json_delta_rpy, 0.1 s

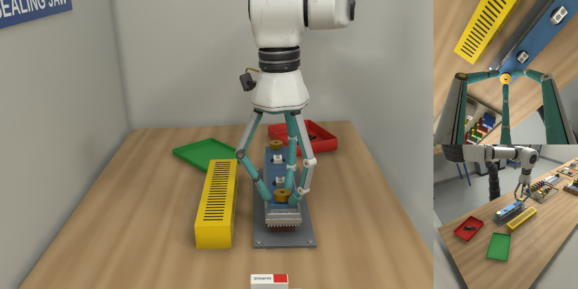R 505 -90 80, 0 0 -100, -98 -19 0, 34, tips 0 -23 199, 20 12 200, -20 11 199. Base. Camera 508 583 429, 13 -92 -36, -99 -12 -7

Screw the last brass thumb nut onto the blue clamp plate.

{"arm": {"position": {"x": 0.4, "y": -0.4, "z": -0.1}, "rotation": {"roll": 0.0, "pitch": 0.0, "yaw": 12.5}, "grip": 0.15, "thumb": {"thumb_x": 0.0, "thumb_y": 2.0, "thumb_z": 0.0}, "index": {"index_x": -2.0, "index_y": -1.0, "index_z": 0.0}, "middle": {"middle_x": 2.0, "middle_y": -1.0, "middle_z": 0.0}}}
